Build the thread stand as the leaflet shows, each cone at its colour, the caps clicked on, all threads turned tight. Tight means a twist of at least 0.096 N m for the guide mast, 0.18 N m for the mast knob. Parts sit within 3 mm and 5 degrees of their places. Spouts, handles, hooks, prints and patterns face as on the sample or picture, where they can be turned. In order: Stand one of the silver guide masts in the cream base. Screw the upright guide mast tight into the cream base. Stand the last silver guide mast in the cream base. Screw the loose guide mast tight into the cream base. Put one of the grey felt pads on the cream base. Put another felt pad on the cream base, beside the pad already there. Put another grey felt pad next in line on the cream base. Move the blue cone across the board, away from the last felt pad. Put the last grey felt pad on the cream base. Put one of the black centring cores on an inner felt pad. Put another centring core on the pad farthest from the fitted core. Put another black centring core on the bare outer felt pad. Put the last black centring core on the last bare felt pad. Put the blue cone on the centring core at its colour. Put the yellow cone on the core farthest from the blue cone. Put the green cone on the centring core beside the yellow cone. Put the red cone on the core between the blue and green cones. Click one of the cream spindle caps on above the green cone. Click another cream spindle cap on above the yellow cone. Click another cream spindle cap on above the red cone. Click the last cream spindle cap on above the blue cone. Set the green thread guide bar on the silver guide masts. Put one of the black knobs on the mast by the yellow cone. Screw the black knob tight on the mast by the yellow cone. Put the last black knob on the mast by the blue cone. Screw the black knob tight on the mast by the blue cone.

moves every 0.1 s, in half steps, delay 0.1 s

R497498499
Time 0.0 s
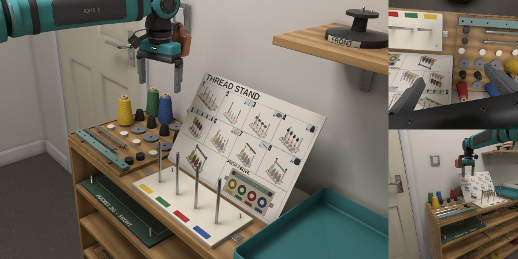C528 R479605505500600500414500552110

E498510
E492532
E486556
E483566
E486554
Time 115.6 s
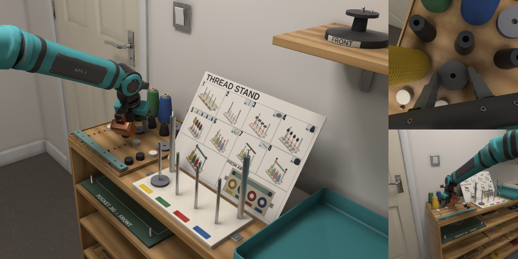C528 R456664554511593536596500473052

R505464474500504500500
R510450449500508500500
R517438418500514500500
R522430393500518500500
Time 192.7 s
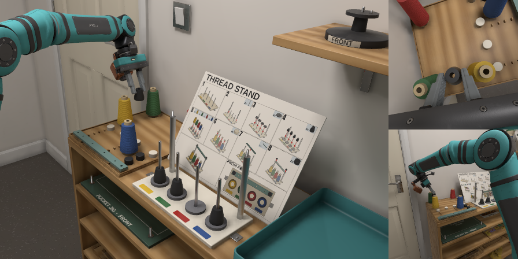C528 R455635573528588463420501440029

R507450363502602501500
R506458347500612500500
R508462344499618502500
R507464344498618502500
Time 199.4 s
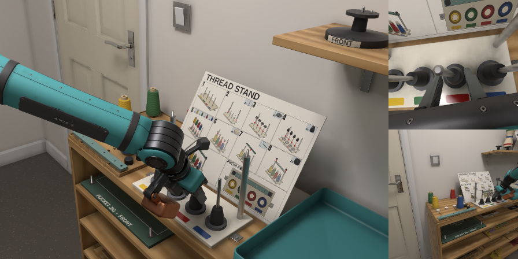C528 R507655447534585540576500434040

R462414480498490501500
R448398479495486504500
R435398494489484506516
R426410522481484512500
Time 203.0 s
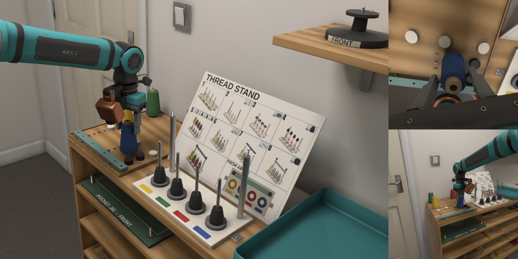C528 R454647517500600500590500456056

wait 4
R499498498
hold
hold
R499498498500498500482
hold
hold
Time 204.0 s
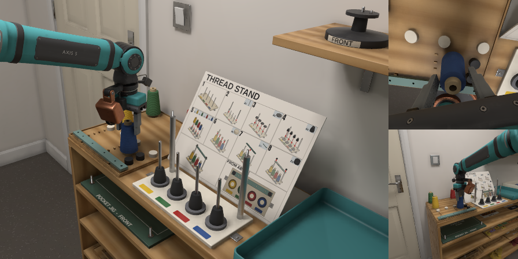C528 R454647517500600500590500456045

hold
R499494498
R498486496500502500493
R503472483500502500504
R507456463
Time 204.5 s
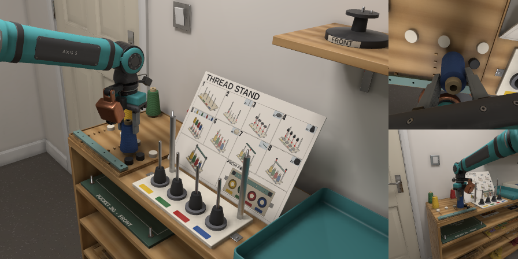C528 R454646516500600500590500456044

R515442435
R521432407502502499500
R527428387
R531428373500504500500
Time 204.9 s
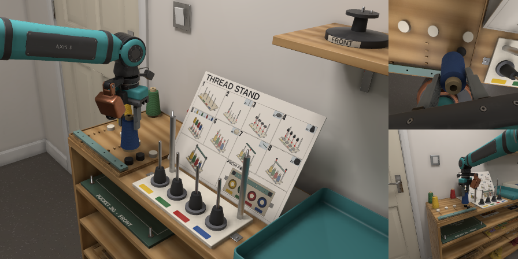C528 R457636505500600500590500455044

R537430369
R544434370497504499500
R553436372
R562438376497504499500
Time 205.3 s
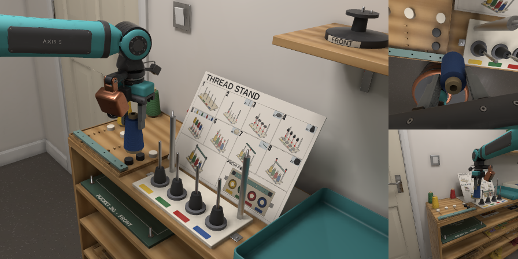C528 R464625482500600501589501454044

R569440378
R574442379497504499500
R583444385499504498500
R591448391
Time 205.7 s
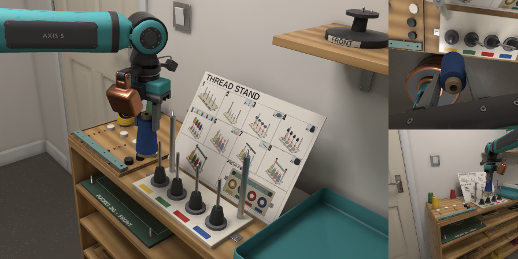C528 R476615461499600500588501452044

R603456402
R614464413497502499500
R621474425497504499500
R620486437
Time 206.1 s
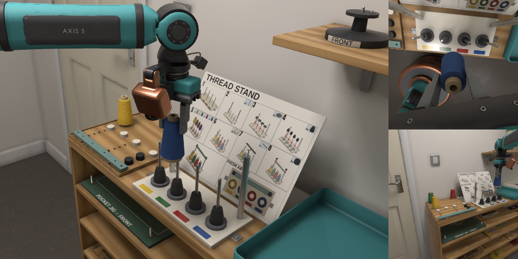C528 R494607445500600500587500451044

R612500445500504500500
R599512456
R579516465
R556512476
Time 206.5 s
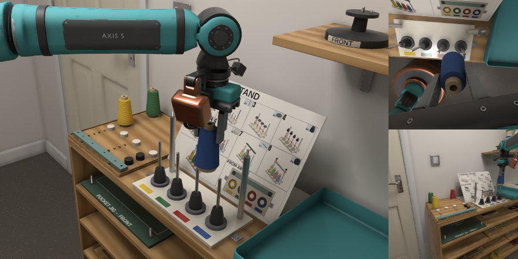C528 R514608436499600500586501449044

R533506485
hold
hold
hold
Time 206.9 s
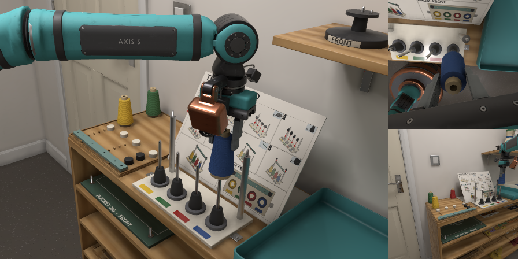C528 R520610433499600500586500449044

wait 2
R497498499
R497502499499502498500
R496508500
R496514500
R496524500
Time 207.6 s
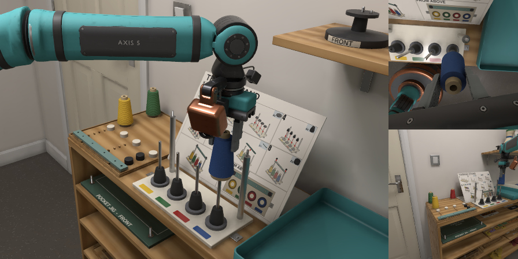C528 R520611433500600499586500448044

R497536499
R497552499
R497564499
R497578499
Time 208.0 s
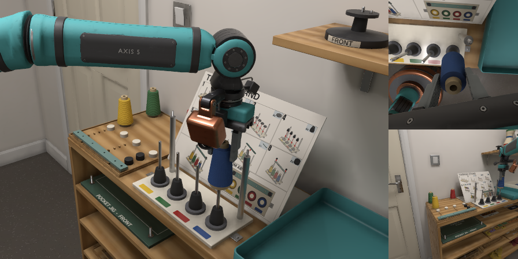C528 R520618433500600499586500448044

R497586499
R497586499
R497582499
R497568499
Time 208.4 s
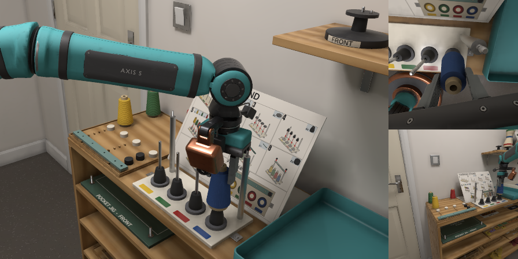C528 R520634433500600499586500448044

R497554499
R497534499
R497518499
hold
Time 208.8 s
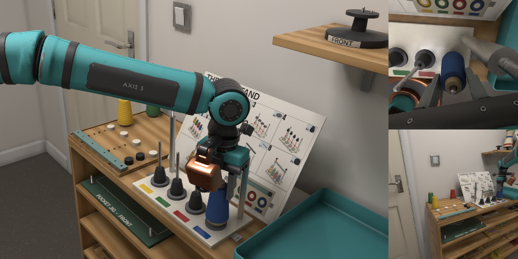C528 R520643433500600499586500448044

hold
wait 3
R497496499500500500510
hold
hold
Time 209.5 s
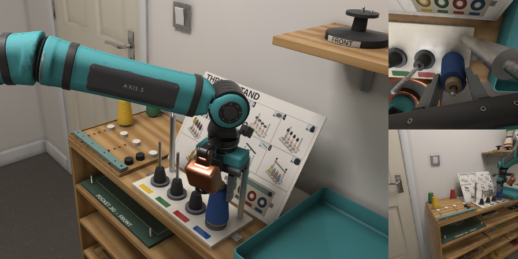C528 R520644433500600499586500448044

hold
R497492499
R497482499
R497462499
R497436502
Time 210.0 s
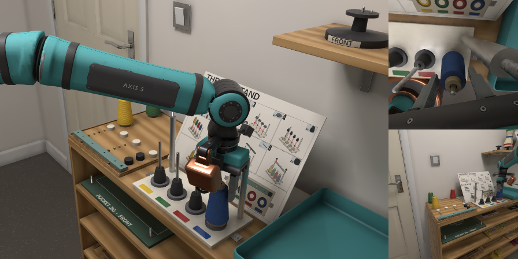C528 R520643433500600499586500448054

R488414514499498498500
R475404536500494500500
R458410565500492500503
R441424593500488500500
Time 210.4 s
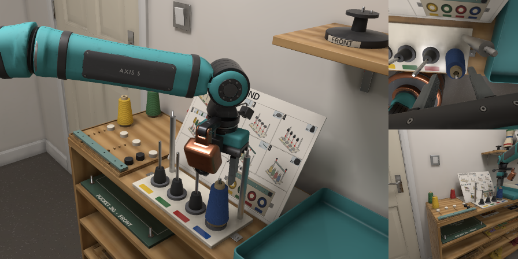C528 R518630436500600499586499449054

R428436612500486500500
R420446624500484500500
R418448628503482501500
R418452632503482501500
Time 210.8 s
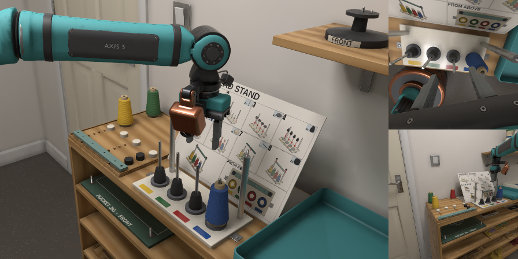C528 R507618454500600499590499456057

R417454631503482501500
R417462631502484499500
R418476631502486499500
R419494634503488501500
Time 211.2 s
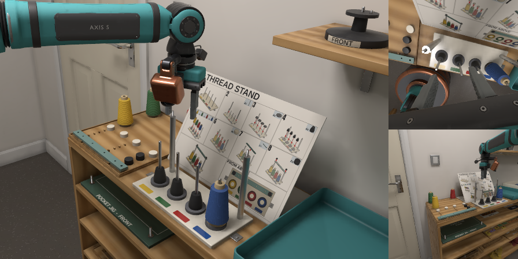C528 R493611476501600499594499466057

R419514634501490502500
R420528635501490502500
R420538635502492499500
R420540634502492501500
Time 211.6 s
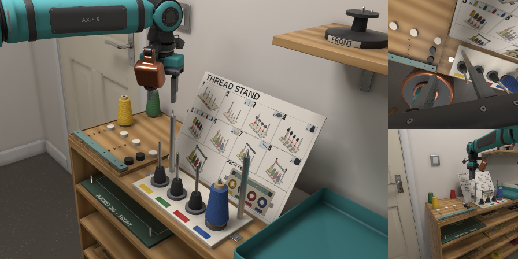C528 R480612500500600499596499472057

R419542635502492501500
R420542635
R421542638502494500500
R424540638
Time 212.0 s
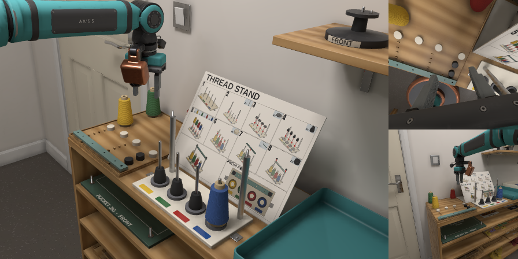C528 R466619523500600499597499476057

R426536637502496500500
R428536635502496502500
R434536626
R440536611500496502500
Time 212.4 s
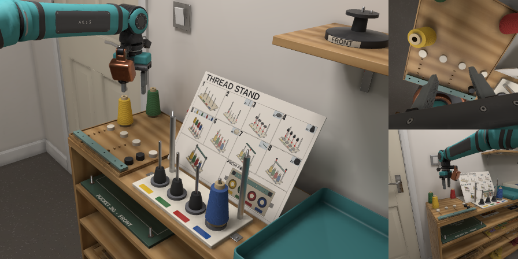C528 R453626547501600499598499479057

R451530588
R464522563
R479514537
hold
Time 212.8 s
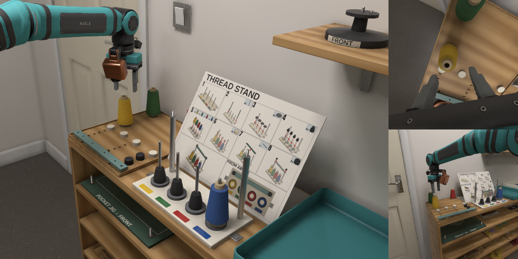C528 R444631564500600499598499480057

hold
hold
hold
hold
R500502498
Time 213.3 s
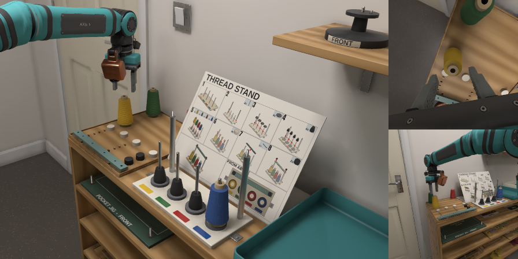C528 R443632566500600499598500480057

R498508498
R498522498
R498534498502498500500
R497548496
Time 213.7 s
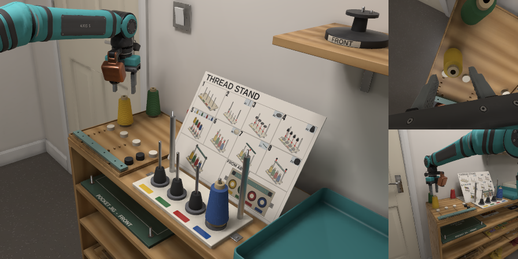C528 R443635566500600500598500480057

R500552498
R500550498
R500540498
R498526498
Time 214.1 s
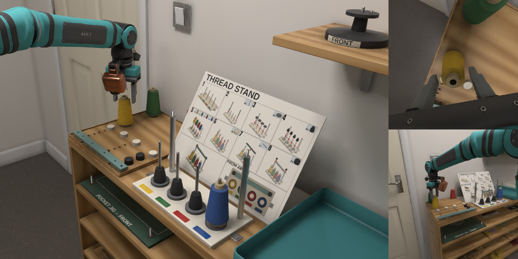C528 R443644566500600500598500481057

R498514498
hold
R500502498
hold
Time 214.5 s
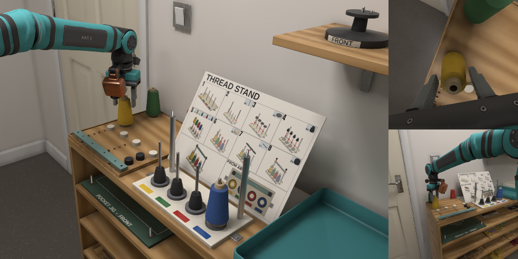C528 R443647566500600500598500481057

R500498498
hold
R500498498500500500481
R500498498
hold
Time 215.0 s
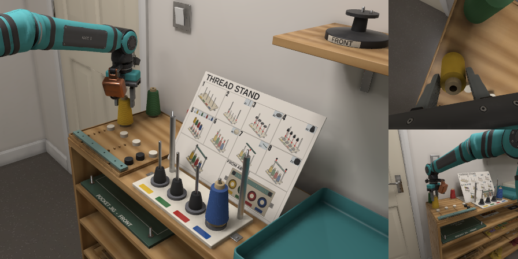C528 R443647566500600500598500481044

hold
R500496498
R499490496500500500493
R502480491500500500504
R509466474
R518454454
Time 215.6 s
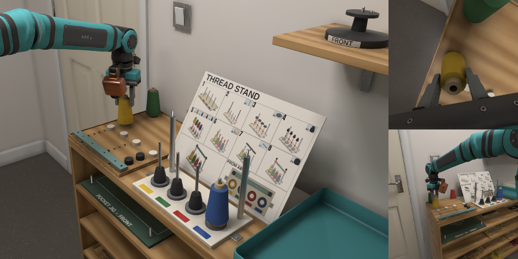C528 R443646565500600500598500481044

R529442425
R539436403
R547436383
R549436375
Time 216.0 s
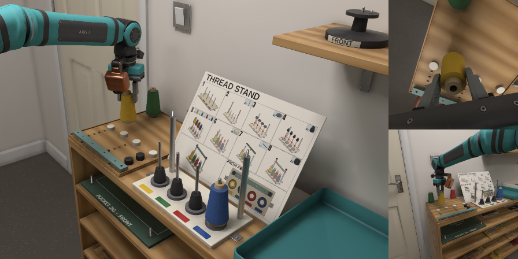C528 R449636552500600501598500481044

R549438373
R551438372500498498500
R551440372
R553440370
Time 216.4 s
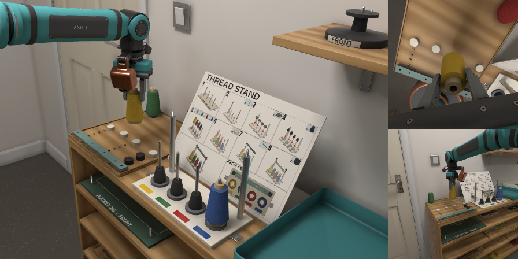C528 R458626530500600501598500482044

R552442371498500500500
R554444370
R554444370
R554444370
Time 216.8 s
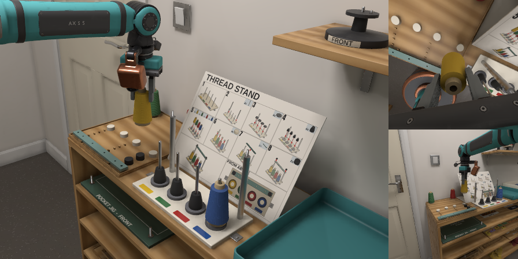C528 R467616508500600501598501482044

R552448373
R551460379
R546478394
R541494411500502498500
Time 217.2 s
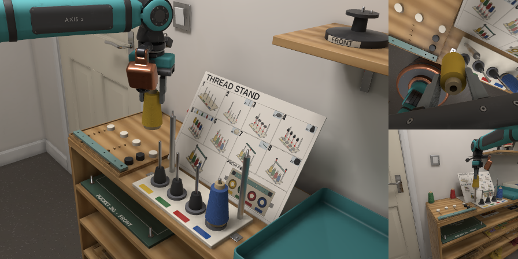C528 R476608486500600501598501482044

R529506436
R518510456
R508508478498502500500
R502502489
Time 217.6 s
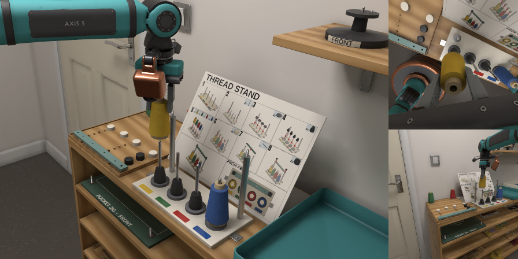C528 R482609475500600501598500481044

hold
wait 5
R496496501
hold
hold
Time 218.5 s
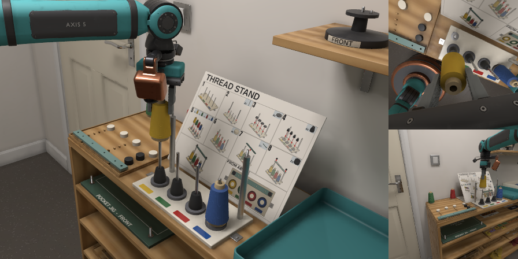C528 R482610475500600500598500481044

hold
R498500500
R498502498500500498500
R496510499
R496516499
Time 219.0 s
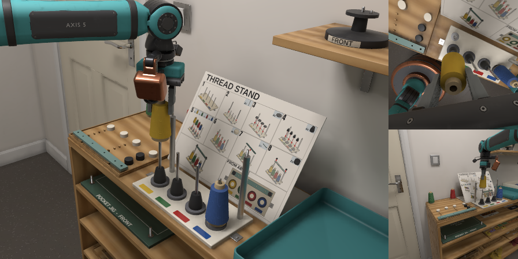C528 R482610475500600500598500481044

R496526499
R498536500
R498550500
R498564500
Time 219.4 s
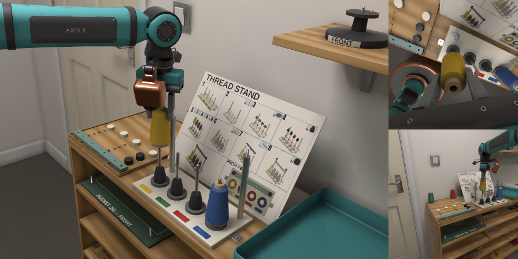C528 R482616475500600500598500481044

R498578498
R498586498
R498588498
R498582498
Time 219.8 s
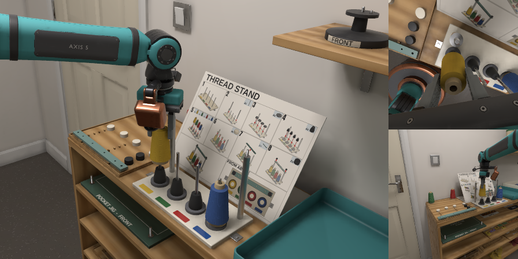C528 R482630475500600500598500481044

R496568499
R496552501
R496534501
R498518500
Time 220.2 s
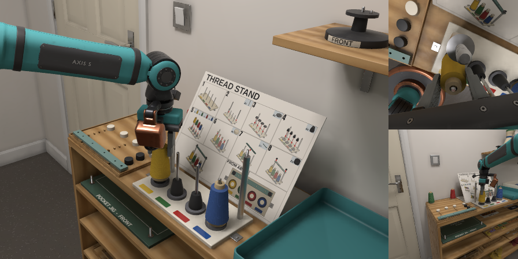C528 R482642475500600500598500481044

R498506498
hold
hold
R498498498500500500510
hold
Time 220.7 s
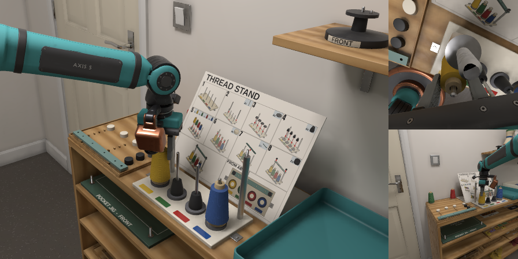C528 R482644475500600500598500481044

hold
hold
R498496500
R498488500
R498474500
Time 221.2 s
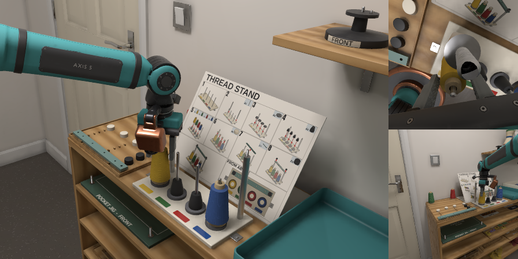C528 R482644475500600500598500481054

R496450501
R493430505502500498500
R480418520508502498500
R465420540514502497503
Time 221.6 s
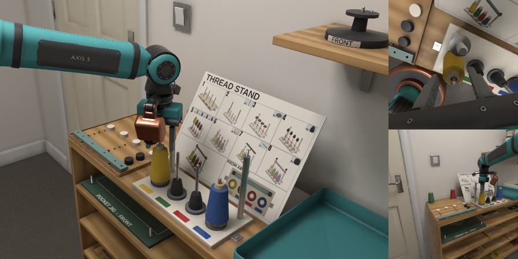C528 R482636476501600501598499481054

R442440569524504495500
R430462594531506494500
R426482616533508493500
R437494631529508493500
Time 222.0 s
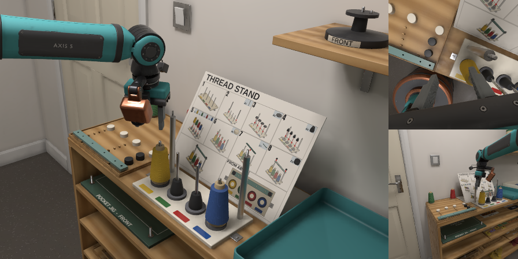C528 R472626488504599514597499478057

R458500642521506495500
R476506650516502496500
R489508654512502497500
R494508657510500499500
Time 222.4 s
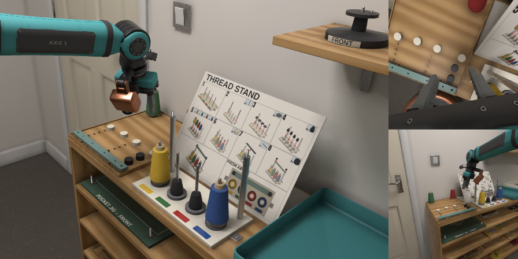C528 R465626513508596526597499474057

R498506656508502500500
R501506655508500498500
R502508651508500498500
R501508645508500498500
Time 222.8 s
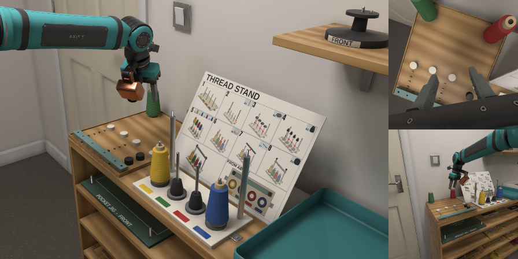C528 R465628540509595530596499474057

R502508636
R503508630506502498500
R504508626506502498500
R503508622506502498500
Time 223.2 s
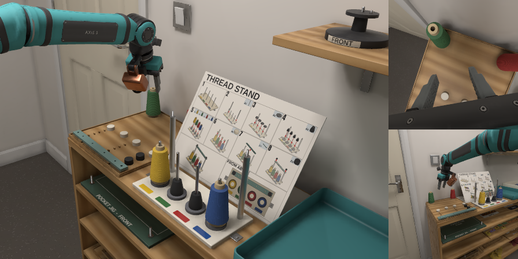C528 R466629564510594532596500473057

R503508613506500498500
R502508601506500498500
R501504577
R500500550504500499500
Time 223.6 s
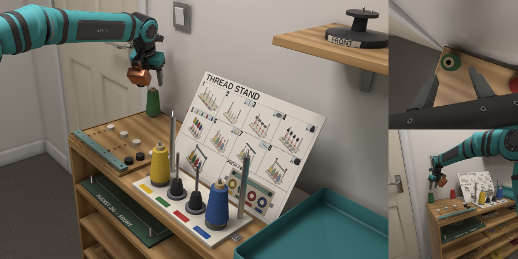C528 R466631583511593535596499472057

R499498525
hold
hold
R500498500
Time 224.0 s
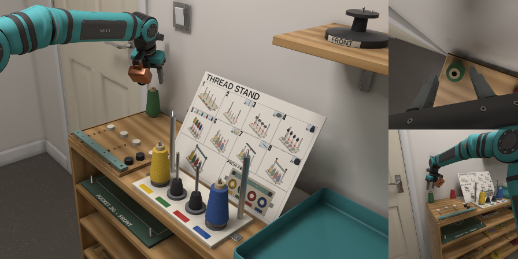C528 R466631588511593536596499472057

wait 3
R499496498
R501496496
hold
hold
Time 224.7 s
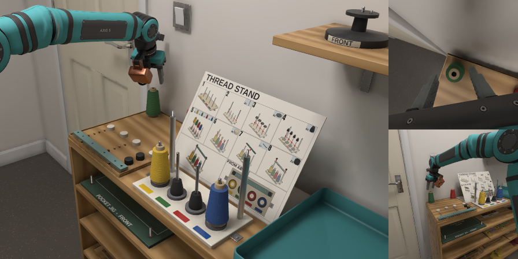C528 R467631588511593536596499472057

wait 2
R498502499
R498508499
R496522501
R498536501
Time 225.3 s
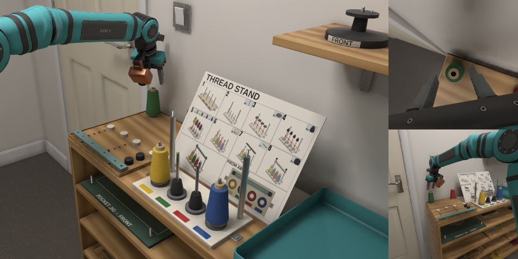C528 R467632588511593536596499472057

R498548499
R498554499
R498550499
R498542499
